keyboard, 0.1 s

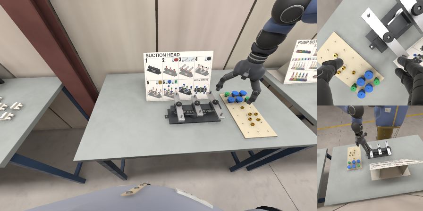R 386 412 441, 0 100 -1, -71 1 70, 129, tips 0 -77 177, 15 75 178, -15 74 178. Base. Camera 577, 0 75 66, 100 1 0

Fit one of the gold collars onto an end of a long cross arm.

> d12 f6 w2 q4 x14 thumb 0 2 0 index 0 -2 0 middle 0 -3 0
